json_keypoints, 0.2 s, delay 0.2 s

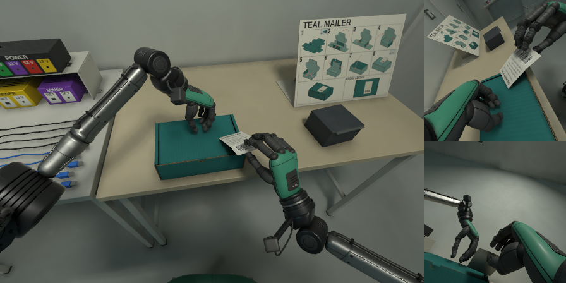R 425 -91 918, 81 55 -21, 27 -3 96, 15, tips 16 31 124, 21 61 125, 4 62 125, -12 62 122, -27 64 109. L 525 34 885, -9 7 -99, -44 89 10, 15, tips 15 -33 124, 21 -61 126, 4 -65 127, -12 -61 121, -27 -63 110. Base. Head 0 42. Camera 143 0 1278, 64 0 -77, 0 -100 0
{"right": {"points": [328.3, -156.8, 943.3, 420.4, -90.4, 900.9, 430.0, -91.2, 934.9], "thumb": [16.4, 31.2, 123.8], "index": [20.9, 61.4, 125.4], "middle": [3.7, 61.7, 125.0], "ring": [-12.0, 61.5, 121.6], "little": [-27.1, 64.3, 109.5]}, "left": {"points": [536.1, 26.2, 1004.3, 517.0, 49.9, 886.9, 532.4, 18.2, 883.3], "thumb": [15.4, -32.7, 124.2], "index": [20.8, -61.3, 125.9], "middle": [3.5, -64.8, 127.3], "ring": [-12.3, -61.4, 121.4], "little": [-27.1, -63.5, 109.6]}, "base": [0.0, 0.0, 0.000], "head": [0.000, 0.734]}

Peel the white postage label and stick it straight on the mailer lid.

{"right": {"points": [328.0, -160.1, 944.6, 420.7, -94.0, 902.8, 430.0, -95.0, 936.4], "thumb": [15.3, 32.4, 124.8], "middle": [3.7, 61.8, 125.0], "ring": [-12.0, 61.6, 121.6], "little": [-27.5, 64.2, 109.5]}, "left": {"points": [531.7, 25.9, 988.8, 512.4, 48.8, 871.4, 527.1, 18.7, 867.9], "thumb": [15.4, -32.6, 124.2], "index": [20.7, -60.8, 125.9], "middle": [4.1, -61.1, 125.4], "little": [-27.2, -63.4, 109.7]}, "base": [-0.1, 0.1, 0.000], "head": [0.002, 0.734]}
